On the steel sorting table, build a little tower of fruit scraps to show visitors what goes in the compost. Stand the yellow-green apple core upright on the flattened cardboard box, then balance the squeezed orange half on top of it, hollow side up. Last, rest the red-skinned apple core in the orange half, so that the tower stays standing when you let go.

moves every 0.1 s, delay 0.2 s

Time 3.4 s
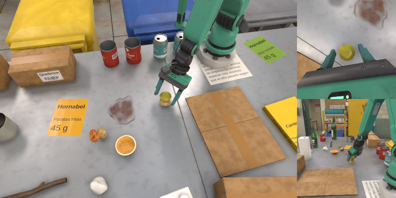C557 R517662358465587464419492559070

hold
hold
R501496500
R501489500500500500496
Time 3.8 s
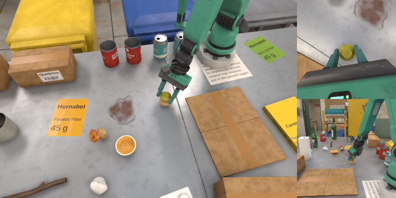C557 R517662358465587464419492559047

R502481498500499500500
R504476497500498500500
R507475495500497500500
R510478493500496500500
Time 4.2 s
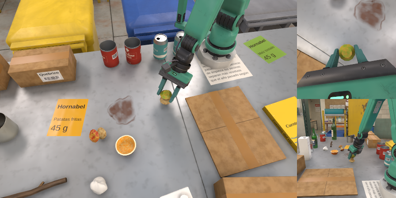C557 R517658358466587464419492558047

R509484493
hold
R503497498
hold
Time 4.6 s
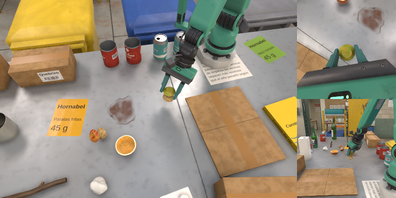C557 R520651356467587463417492555047

hold
R502499499500499500500
R510493493500496500500
R520486486500492500500
R532481477499488501500
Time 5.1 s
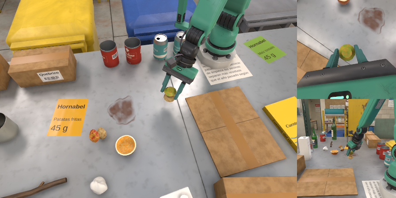C557 R521651355467587462417492555047

R543481470499485500500
R551487465499482500500
R557493461499481500500
R560500460499480500500
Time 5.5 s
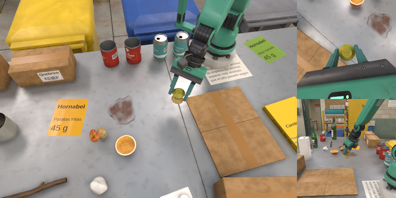C557 R529645349471586458411492544047

R561503459499480500500
R560506460500481500500
R558509462500483499500
R553512466501485499500
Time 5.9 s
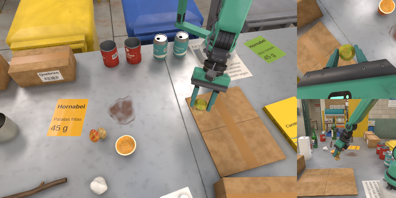C557 R548644335481586452403492522047

R547515470501487499500
R536521477501490500500
R526526484501493500500
R515527491
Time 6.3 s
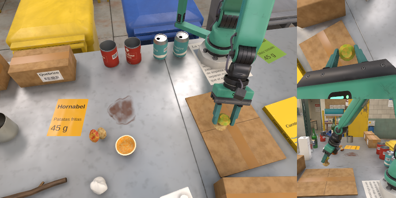C557 R565648322491586450400492504047

R507526496
R503521499
R501516500
hold
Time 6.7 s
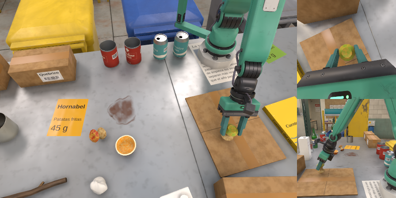C557 R572656317494587451400492497047

R500504501500500500500
hold
hold
R500501500500500500521
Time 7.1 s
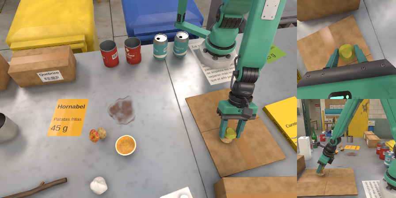C557 R572660317495587450400492497047

hold
hold
hold
hold
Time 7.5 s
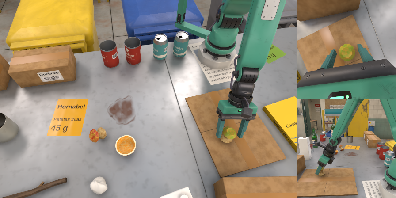C557 R572661317495587450400492497068

hold
R500490505500500500530
R499480511
R494469517500502500500
R486464518499504500500
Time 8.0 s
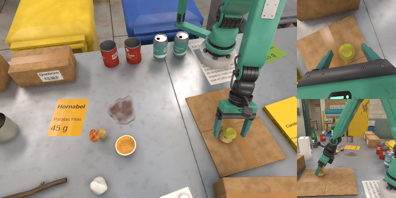C557 R572659318495587450400492497097

R470466515499509500500
R453473509498513500500
R440483502498516500500
R434491497498516501500
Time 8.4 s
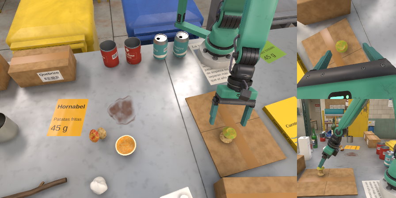C557 R566647324491586450400492504098

R431498494498516501500
R430502493498516501500
R430503491498515501500
R430504491499514501500
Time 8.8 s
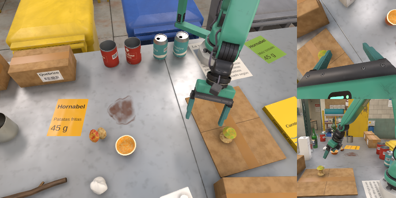C557 R544644324481585450403492523098

R430506491499513501500
R431507491499513501500
R433507491499512501500
R436508491499510501500
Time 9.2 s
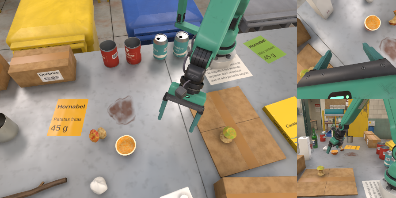C557 R520646321472584453409492540098

R442509491499509501500
R448510491499507501500
R456511491499506501500
R463513491500504501500
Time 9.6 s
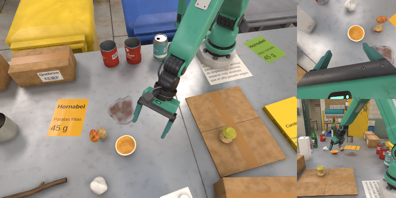C557 R499648319466583456414492551098

R473515491500503500500
R481515492
R490511494
hold
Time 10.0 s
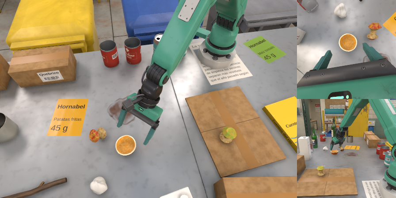C557 R487653316464583458417491555098

hold
hold
hold
R496510495
R491519490
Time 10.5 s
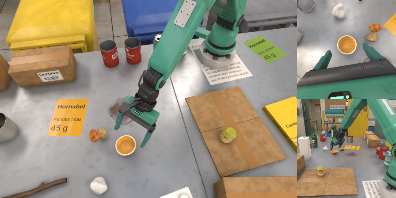C557 R485655315463583458417491555098

R488527487
R488526486
R491521489
R494514492
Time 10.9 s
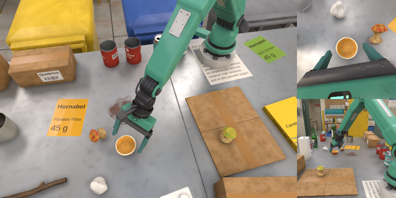C557 R482662311463583458417491555098

R497508496
hold
hold
hold
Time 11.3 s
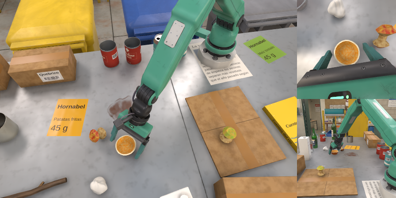C557 R480666309463583458417491555098

R500500500500500500468
hold
hold
hold
R500499500
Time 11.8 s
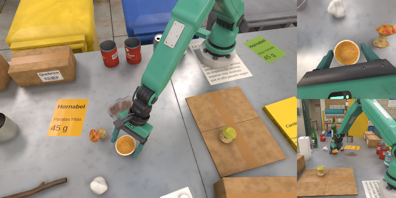C557 R480667309463583458417491555075

R501493500
R502486500
R504478501500500500495
R507475501500499500500
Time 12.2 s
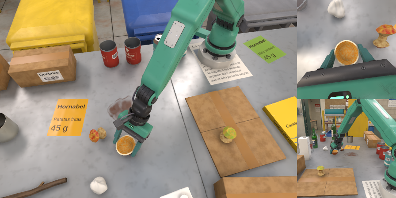C557 R480666309463583458417491555069

R511476501
R513480501500498500500
R510487501
hold
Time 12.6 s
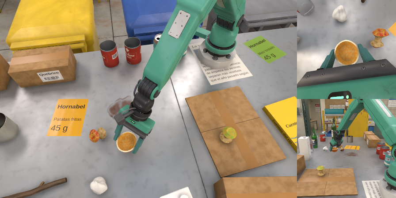C557 R482658309464583458417491554069

hold
hold
hold
hold
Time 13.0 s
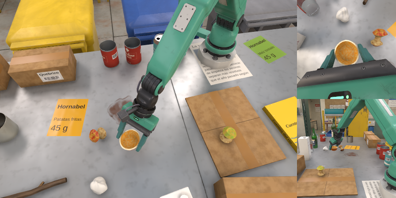C557 R484655309464583457416491553069

hold
R510492502500499500500
R522484503500497500500
R536477504500495500500
R546476505500493500500
R555478506500492500500
R561482506500490500500
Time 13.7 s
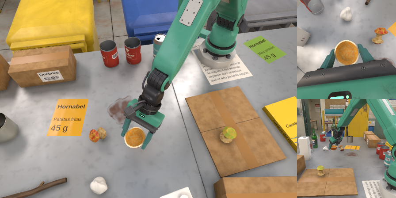C557 R491651310465583456414491551069

R564486507500489500500
R565488507500489500500
R566490507500488500500
R567491506500488500500
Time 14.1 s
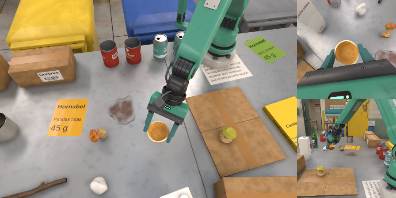C557 R511644312470583452409491541069

R568492506500487500500
R568493506501487499500
R566494507501486499500
R564495507501486500500
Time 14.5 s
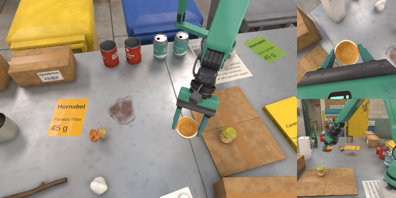C557 R533640313477582448404491527069

R559497506500487500500
R554499505500488500500
R546505504500489500500
R538510504500491500500
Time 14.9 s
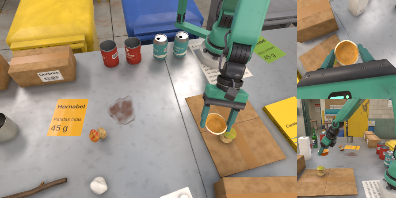C557 R555639315486583446401491511069

R527515503500494500500
R517518502
R509513500500498500500
R504507500
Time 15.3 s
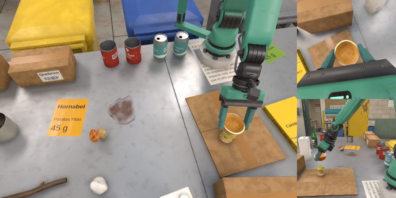C557 R569641316492583445400491500069

hold
hold
hold
R500506500
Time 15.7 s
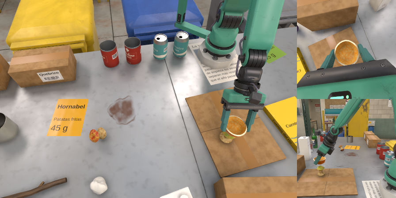C557 R571645316494583444400491498069

R500512500
R500514500
R500511500
R500506500
R500503500
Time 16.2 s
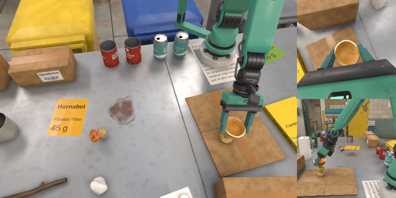C557 R571648316494583444400491498069

hold
hold
hold
R500500500501500500526
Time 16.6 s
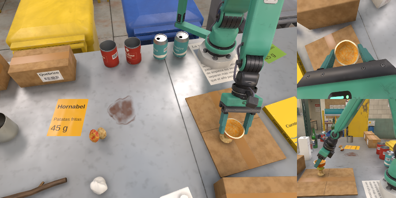C557 R571650316494583444400491498069

hold
hold
hold
hold
hold
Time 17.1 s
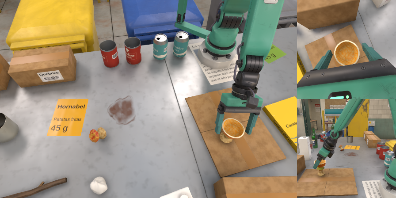C557 R571650316494583445400491498095

hold
R500492506
R499482512500501500500
R495469517501502500500
R489462519502504500500
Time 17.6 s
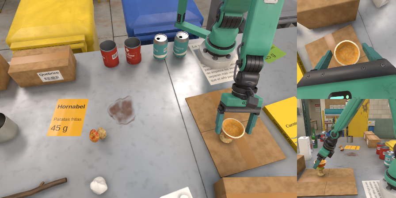C557 R571649316494583445400491498095

R475461517504507500500
R459466512505511500500
R445476505506513500500
R437486501506514500500
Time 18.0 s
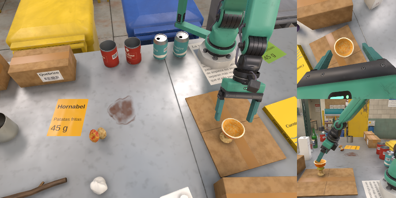C557 R568637323492584447400492502095

R432495498505514500500
R430501497505513500500
R430504496505512500500
R431506496505511500500
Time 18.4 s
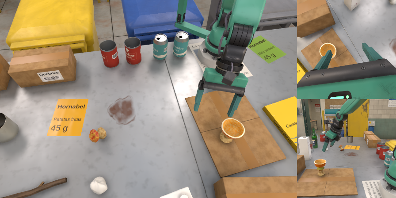C557 R548631324484588455402492517095

R431507495505511500500
R431509495505510499500
R431509495505509499500
R432510495506508498500
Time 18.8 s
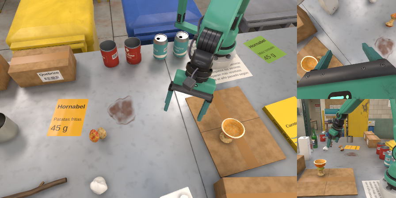C557 R525632323479591463405491531095

R433510495506507498500
R434511495506507497500
R435511495506506496500
R436511495507506496500
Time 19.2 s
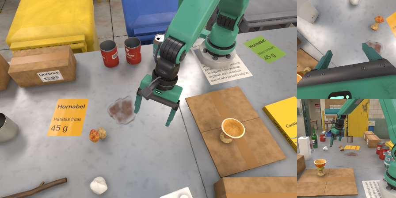C557 R501636322478594472409490539095

R438512494507505495500
R441512494506504495500
R446513495506503496500
R451513495505502496500
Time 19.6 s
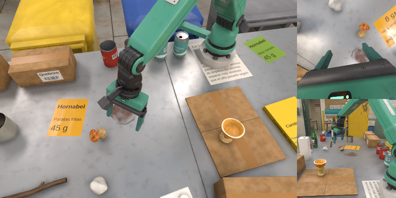C557 R479639321482597482411492545095

R459515495504502496500
R466516495503502497500
R476518496502501498500
R483518497
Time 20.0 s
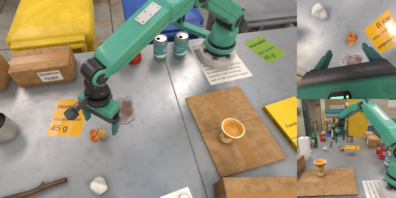C557 R461644320487599489412494548095

R491513498
R496506499500500500500
hold
hold
